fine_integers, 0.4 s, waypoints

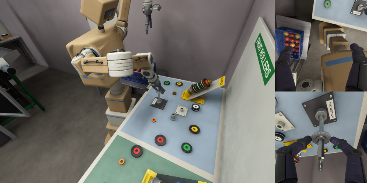R 395 -108 130, 22 33 -92, -82 58 1, 41, tips 0 -29 146, 0 28 146. L 283 201 448, 0 0 -100, 0 -100 0, 126, tips 0 75 146, 0 -74 147. Base. Camera 482 -773 704, -26 72 -65, 96 25 -11
39477,-10809,12981,-12754,24620,2707,4090,0,-2937,14554,0,2813,14594,28281,20089,44831,31402,9,-35,12610,0,7456,14601,0,-7403,14656,0,0,0

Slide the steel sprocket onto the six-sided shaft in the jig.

39477,-10809,9981,-12308,23763,3300,2592,0,-1923,14321,0,1315,14229,28281,20089,44831,31405,7,-26,12610,0,7456,14601,0,-7403,14656,28,50,6
